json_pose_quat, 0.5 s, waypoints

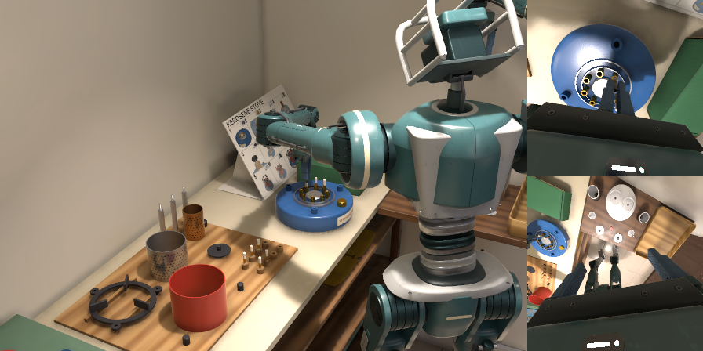R 524 -243 517, 0 0 -100, 0 -100 0, 110. L 573 240 124, 0 1 -100, 81 -59 -1, 7. Base. Camera -1281 575 1101, 88 -9 -46, -12 -99 -3
{"right": {"position": [0.524, -0.243, 0.517], "rotation": [0.000, -1.000, 0.000, 0.000], "gripper": 0.110}, "left": {"position": [0.573, 0.240, 0.124], "rotation": [0.005, -0.890, -0.455, -0.001], "gripper": 0.007}, "base": [0.000, 0.000, 0.000]}

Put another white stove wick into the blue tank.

{"left": {"position": [0.573, 0.239, 0.104], "rotation": [0.006, -0.890, -0.455, -0.001]}}
